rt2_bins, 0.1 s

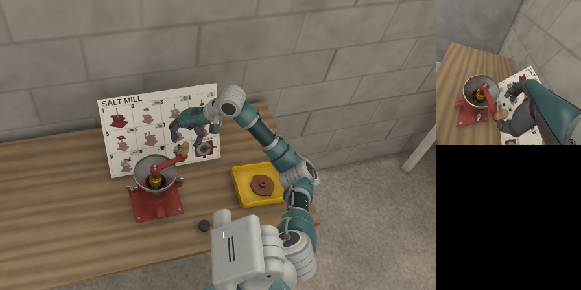R 558 -215 1056, -4 14 -99, 81 59 5, 50, tips 15 15 124, 24 80 125, 6 80 125, -10 41 66, -21 40 59. Base. Camera -87 302 2153, 42 -43 -80, -61 -78 10

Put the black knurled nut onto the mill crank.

0 114 131 128 125 127 139 117 128 128 128 128 128 128 128 128 128 128 128 128 128 128 128 128 128 128
